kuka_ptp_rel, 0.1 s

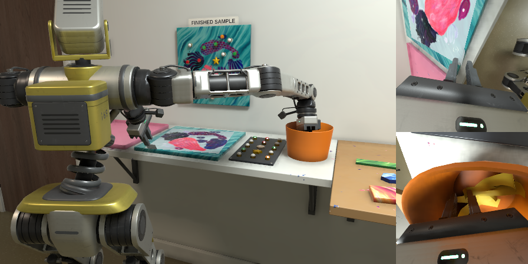R joints 102 81 -123 50 -85 90 -123, 273 -684 27, -31 -1 -95, 95 2 -31, 24. L joints 93 -9 -104 118 -126 92 28, 304 -104 61, 56 -13 -82, -80 18 -57, 20. Torso joints 339. Base. Camera -870 -394 416, 96 8 -27, 8 -100 -2

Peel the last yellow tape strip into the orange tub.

R: PTP_REL {A1 3.14, A2 0.75, A3 2.02, A4 0.17, A5 -2.92, A6 2.86, A7 -0.50}
L: PTP_REL {A1 -0.02, A2 -0.09, A3 -0.02, A4 -0.13, A5 0.02, A6 -0.01, A7 -0.05}
